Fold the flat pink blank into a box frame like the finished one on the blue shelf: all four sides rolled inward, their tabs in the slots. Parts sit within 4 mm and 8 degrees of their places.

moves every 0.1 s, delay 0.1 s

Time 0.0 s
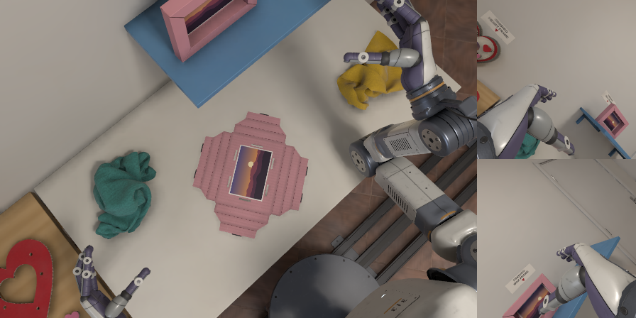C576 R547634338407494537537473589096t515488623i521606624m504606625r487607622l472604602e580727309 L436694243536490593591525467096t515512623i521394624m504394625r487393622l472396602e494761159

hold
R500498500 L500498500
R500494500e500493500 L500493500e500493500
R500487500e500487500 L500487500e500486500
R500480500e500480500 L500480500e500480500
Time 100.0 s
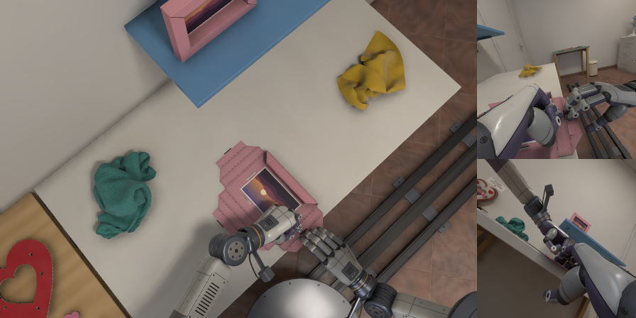C576 R543760254439556556459417538063t515509625i521586626m504587626r488585621l473587609e645704202 L535752264557582492442532425000t521456580i517453624m506456574r490460566l477461560e454705182

R510494491500500500500m500495499 L500517498
R512500488502500502500i500501500e507493503
R513506488503500504500i499503500m500501500e504498505 Li497491502
R511517491503500504500i499503500m500503501r499500500 L500518499
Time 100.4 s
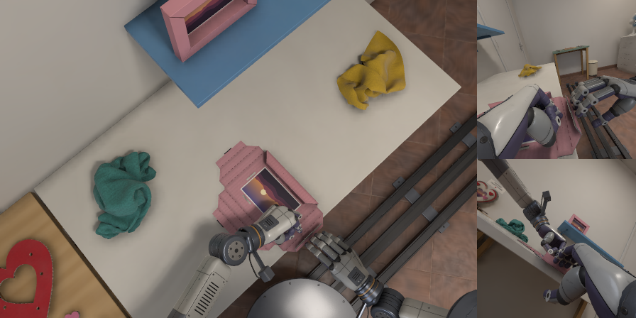C576 R547757250439555557459417537057t515509625i522581626m504581625r488585621l473587609e648700200 L535752264557582491442532425000t521456580i517453624m506456574r490460566l477461560e454704183

R506525496503499504500m500503501 L500519498
R498528504503499504500i500501500m500502500 L500521498498500502500
R491525511503500503500 L500522498497500501500i497490502
R486514516502501502500
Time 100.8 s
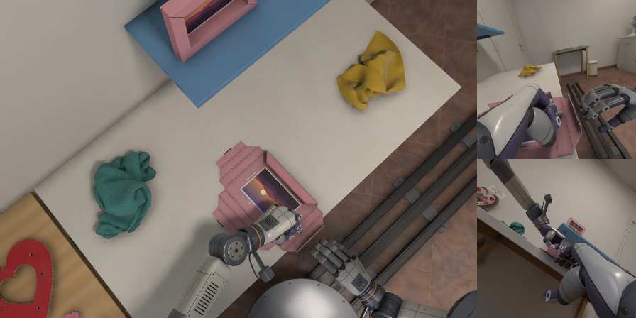C576 R549765248435549559464413533060t515509625i521584626m504584625r487585622l473587609e645705203 L535752264557582491442532425000t521456580i517453624m506456574r490460566l477461560e454704183

R485502517501500502500 Li497489502
R490491513 L501522497498500502500
R496486507 L501522498497500502500i497488503
R497483506m500505501 L501522497
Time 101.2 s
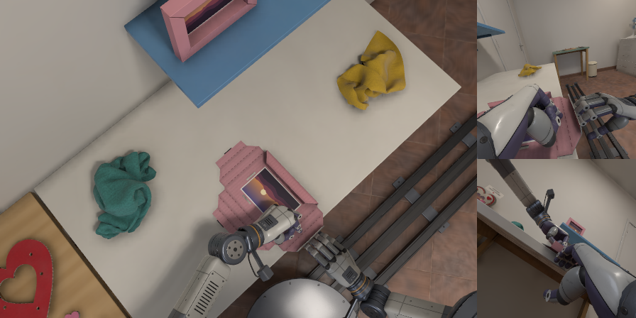C576 R545767252434545560467411530058t515509625i521584626m504580625r487585622l473587609e641709205 L535752264558581490443532425000t521456580i517453624m506456574r490460566l477461560e454704183

R497483506m500508501 Li496487503
R499485504499500499500m500511502 L501522497497500502500
R501489503m500511501 L501522497497500501500i496486503
R500492504499500499500m500510501r501502500 L502522497i496485503
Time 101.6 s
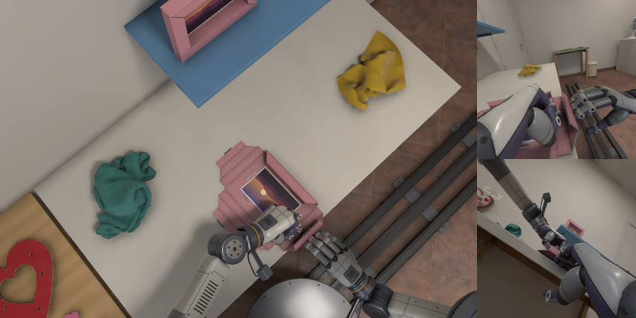C576 R544761253434545560466411531058t515509625i521584626m504580625r487583621l473587609e643707204 L535752264559580489443531424000t521456580i517453624m506456574r490460566l477461560e454704183

R498493505m500510501 Li496485503
R497495505r500502500 Li496484503
Rm499510501r500502500
Rm500510500
